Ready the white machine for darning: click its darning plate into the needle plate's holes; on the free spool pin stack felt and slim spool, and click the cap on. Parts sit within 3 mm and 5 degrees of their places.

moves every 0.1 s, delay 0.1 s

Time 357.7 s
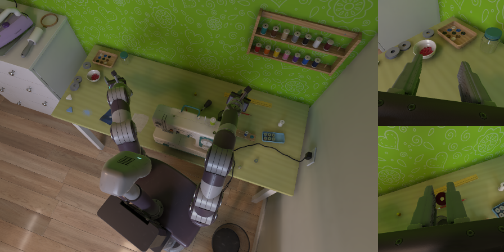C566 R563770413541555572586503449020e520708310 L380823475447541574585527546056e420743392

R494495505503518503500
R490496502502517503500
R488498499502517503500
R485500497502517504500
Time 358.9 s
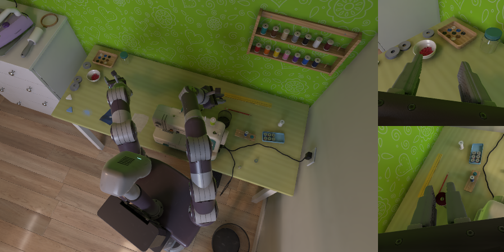C566 R535772404572565525521513403020e504716324 L380823475447541574585527546056e420743392

R458505469494516504500
R459504467493515503500
R463502469493513502500
R471501475494510502500
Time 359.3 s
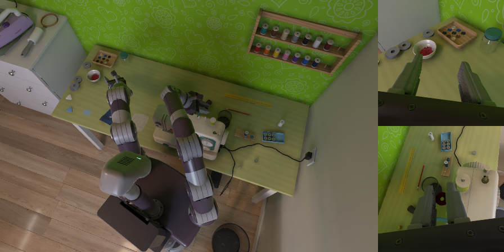C566 R517774391572569503498506400020e496718326 L380823475447541574585527546056e420743392

R481501483495507502500
R491501491
hold
R501500498
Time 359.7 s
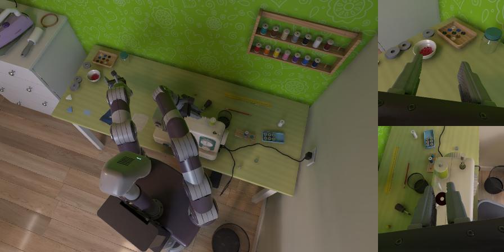C566 R509774386571570493490500401020e492719327 L380823475447541574585527546056e420743392

hold
hold
hold
R508502500
R516504500
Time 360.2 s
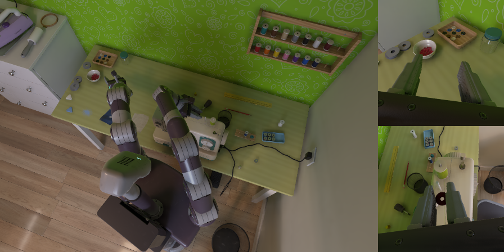C566 R510774386571570493490500401020e492719327 L380823475447541574585527546056e420743392

R519505500
R518505501
R512504500
R506504499
